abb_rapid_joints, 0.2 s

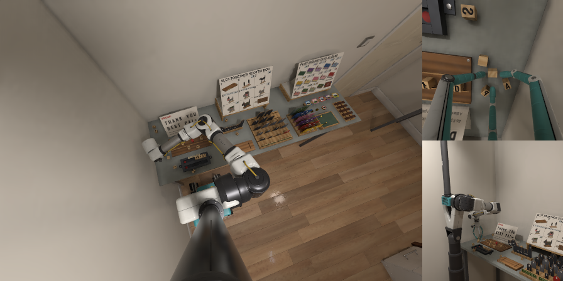R joints 77 -10 -110 87 69 -73 37, 447 250 34, 12 2 -99, 38 92 6, 39, tips 0 -26 199, 22 13 199, -23 13 199. Torso joints 481. Base. Camera 31 -18 1140, 34 -11 -93, -31 -95 0
MoveAbsJ [76.8,-10.0,-110.4,87.4,69.4,-72.6,36.8], vmax, fine, tool0;
g_MoveTo 39.3;
Set_thumb [0.0,-25.8,199.1];
Set_index [22.3,13.2,199.1];
Set_middle [-22.9,13.3,199.1];
Set_torso [480.5];
Set_base [0.0,0.0,0.0];

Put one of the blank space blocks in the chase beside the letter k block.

MoveAbsJ [75.7,-10.2,-111.2,86.1,68.6,-71.6,36.0], vmax, fine, tool0;
g_MoveTo 24.6;
Set_thumb [0.0,-16.7,199.1];
Set_index [14.2,8.2,199.1];
Set_middle [-14.3,8.2,199.1];
Set_base [0.1,0.0,0.0];
